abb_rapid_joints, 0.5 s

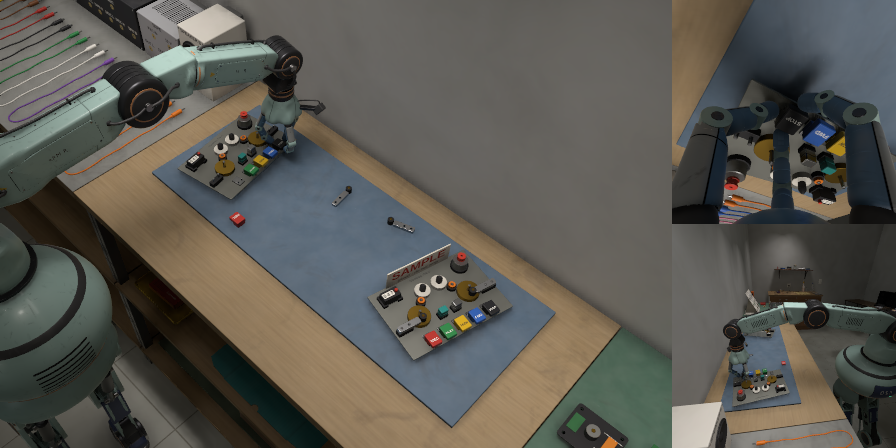R joints 96 76 33 7 73 162, -76 -703 893, 3 2 -100, -18 98 2, 29, tips 0 -14 144, 24 11 145, -25 10 145. Torso joints 310. Base. Camera -1022 118 2085, 43 -47 -77, -72 -69 2
MoveAbsJ [95.6,75.7,33.2,6.9,73.1,162.2], vmax, fine, tool0;
g_MoveTo 28.6;
Set_thumb [0.0,-14.4,143.5];
Set_index [23.6,10.5,144.9];
Set_middle [-24.6,10.2,145.4];
Set_torso [310.0];
Set_base [0.0,0.0,0.0];

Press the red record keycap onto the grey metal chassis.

MoveAbsJ [95.7,73.8,34.9,6.9,73.2,162.1], vmax, fine, tool0;
g_MoveTo 37.6;
Set_thumb [0.0,-26.5,146.5];
Set_index [23.7,12.7,146.3];
Set_middle [-23.3,13.4,146.8];
Set_base [0.2,0.0,0.0];
